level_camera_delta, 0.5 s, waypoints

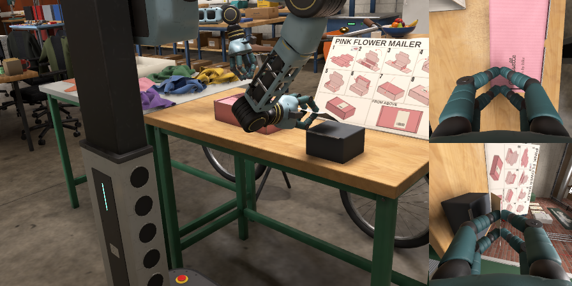R 226 323 1065, 75 21 63, 16 -98 14, 0, tips 18 -5 130, 19 6 131, -19 5 131, -19 -6 130. L 93 311 1520, 17 96 -22, -78 0 -63, 0, tips 19 5 131, 19 -8 130, -19 -7 130, -19 6 131. Base. Camera 1282, -3 35 94, 100 7 0

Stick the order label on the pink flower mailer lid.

R449489647500503500500t500510495i500484491m500483491r500514493 L500500501t500498499i500503498m500503498r500497498 B500500500
